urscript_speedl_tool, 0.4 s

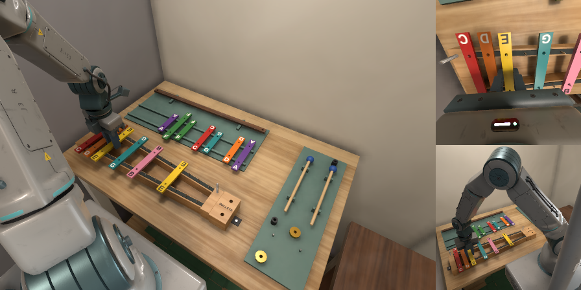R -323 566 533, 0 100 -1, 85 0 -53, 20. Camera 1436, 0 73 68, 100 -1 0

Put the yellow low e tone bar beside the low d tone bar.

speedl(in_tool([0.000, 0.000, -0.001, 0.00, 0.00, 0.00]), a=5)
rq_move(174)
